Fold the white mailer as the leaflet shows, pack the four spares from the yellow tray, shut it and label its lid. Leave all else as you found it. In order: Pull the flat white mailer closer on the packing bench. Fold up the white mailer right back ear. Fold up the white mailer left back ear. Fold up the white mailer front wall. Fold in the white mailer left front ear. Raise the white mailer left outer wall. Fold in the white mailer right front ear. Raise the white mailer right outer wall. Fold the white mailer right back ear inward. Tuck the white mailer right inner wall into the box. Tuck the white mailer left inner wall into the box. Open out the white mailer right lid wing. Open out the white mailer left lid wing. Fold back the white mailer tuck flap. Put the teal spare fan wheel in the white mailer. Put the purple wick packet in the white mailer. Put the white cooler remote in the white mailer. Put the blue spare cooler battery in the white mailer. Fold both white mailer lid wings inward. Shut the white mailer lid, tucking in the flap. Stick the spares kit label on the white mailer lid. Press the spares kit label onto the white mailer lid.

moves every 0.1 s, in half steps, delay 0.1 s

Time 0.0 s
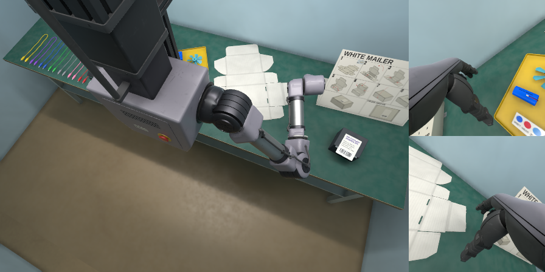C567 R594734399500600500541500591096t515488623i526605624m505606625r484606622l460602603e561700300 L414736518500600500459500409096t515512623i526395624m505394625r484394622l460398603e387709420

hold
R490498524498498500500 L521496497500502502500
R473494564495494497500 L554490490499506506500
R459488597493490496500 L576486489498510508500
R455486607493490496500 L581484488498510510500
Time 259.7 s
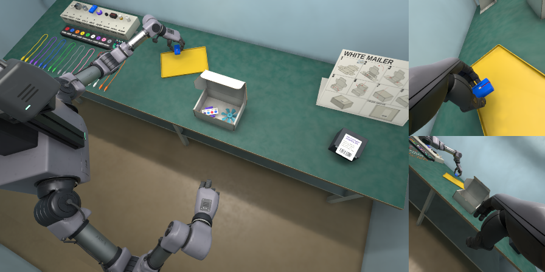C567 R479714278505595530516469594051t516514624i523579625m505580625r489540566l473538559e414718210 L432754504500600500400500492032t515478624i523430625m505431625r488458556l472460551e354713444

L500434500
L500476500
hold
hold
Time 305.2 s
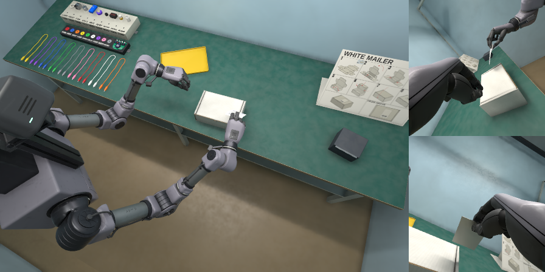C567 R510726368515553584525416548000t515545623i521555625m505556624r488543555l472540550e431739274 L456730410543590491412544519000t515459624i521449625m505451625r488459560l473461554e363738375

R455506598502486498500 L593532489500478492500
R459506591502488498500 L587530487500480492500
R475504556500492498500t503513495i499487494 L555518492499488494500
R489502522
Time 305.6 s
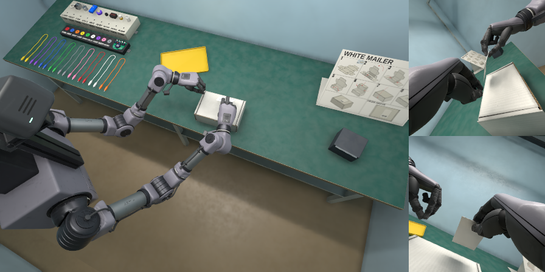C567 R500727388508551586519415549000t515545623i521555625m505556624r488543555l472540550e429733288 L475736408549587496413549506000t515459624i521449625m505451625r488459560l473461554e375735364

hold
hold
hold
hold
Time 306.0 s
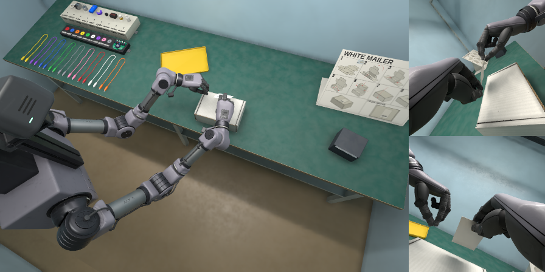C567 R499728391507551586518415550000t515545623i521555625m505555624r488543555l472540550e429732290 L478737408550587497413550504000t515459624i521449625m505451625r488459560l473461554e376735362

R502500498
R503500497 L502500500
hold
hold
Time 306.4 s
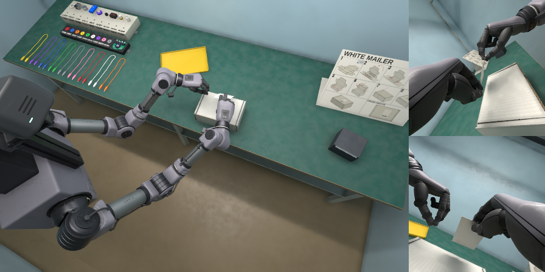C567 R499728391507551586518415550000t515545623i521555625m505555624r488543555l472540550e429732290 L478737408550587497414550504000t515459624i521449625m505451625r488459560l473461554e376734362

hold
R500516500
R500532500 L500500500500498500500
R498540498500502500500
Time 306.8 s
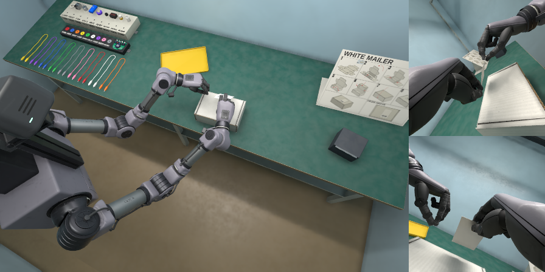C567 R499729391507551586518415550000t515545623i521555625m505555624r488543555l472540550e429732290 L478737408550587497414550504000t515459624i521449625m505451625r488459560l473461554e376734363

R497540495
R494538488
R494536482 L502502498
R493536478498500502500 L517508489
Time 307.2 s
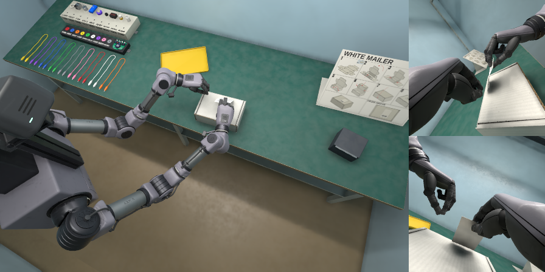C567 R499737390507551586518415549000t515545623i521555625m505555624r488543555l472540550e428734288 L478737408550587498413550503000t515459624i521449625m505451625r488459560l473461554e376734362

R493536478 L536514479500502500500
R492534480495500503500 L545516473
R493534484491500504500 L546516471
R494534488489500504500 L544516471
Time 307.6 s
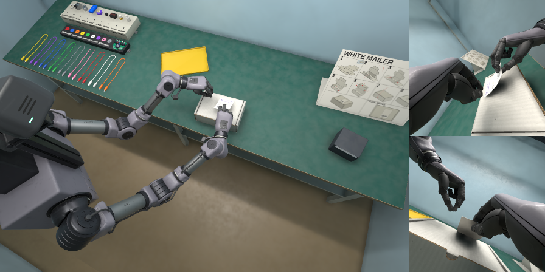C567 R497744385507553584520416551000t515545623i521555625m505555624r488543555l472540550e426738284 L484739404550587497414550504000t515459624i521449625m505451625r488459560l473461554e380732360

R496532491489500504500 L545518473
R499520494491500504500 L549532476
L550546479
R500500500500500500500 L537546484
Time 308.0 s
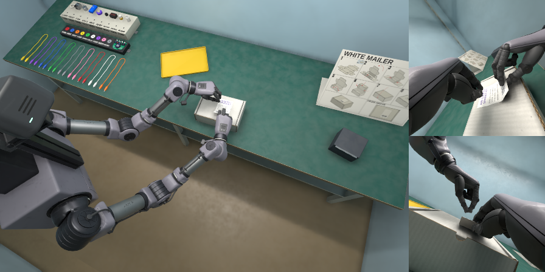C567 R496751383505559580522421557000t515545623i521554625m505555624r488543555l472540550e425739283 L494744399550587497413550504000t515459624i521449625m505451625r488459560l473461554e385728356

L520540492
L507536497
L500534500
L498530498t502486494i499509496m500507496
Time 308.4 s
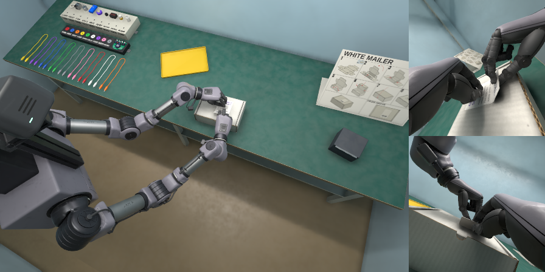C567 R496751383505559580522421557000t515544623i521554625m505555624r488543555l472540550e425739283 L499752397550586497414550504000t515457623i521448626m505450625r488459560l473461554e387726357

Rm500496497 L497526497t503476488i499517493m500514492
Lt504472483i498521490m500517489r500499498l500499498
Li498521490r500499497
R498498498t502511496i499490496m500497499 Lt505473484m500516491
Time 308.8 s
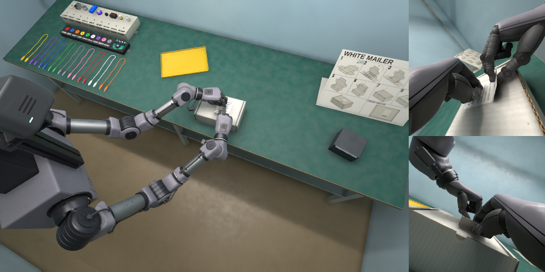C567 R496751383505559580522421557000t516544624i521554625m505555624r488543555l472540550e425739283 L500753397551586498414551504000t515452621i521447626m505451624r488459560l473461554e387726357

R498496498498500500500t500504499i500497499m500499500 Li498521490r500499498l500499498
R500492498496500501500t500499500i500501500m500501500 Lt505472484
R500490500 Lr500499499
R498488498498500502500t500500499i500501500m500501500
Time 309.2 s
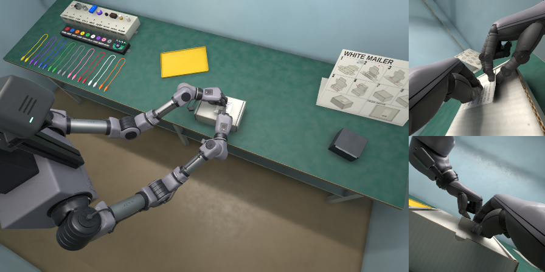C567 R496750383505561579522422558000t515542624i521555625m505555624r488543555l472540550e425738284 L500753397551586498414551504000t514452621i521447626m505451624r488457557l472460551e387726357

R497488495498500502500t500501499i500502500m500502500 Lr500500499
R497484493498500502500t500501499i500504500m500504500
R499478496t501496498i501507500m500507500r500499503l500499502
R501472496t501495498i501507501m500507501r500497506l501498505
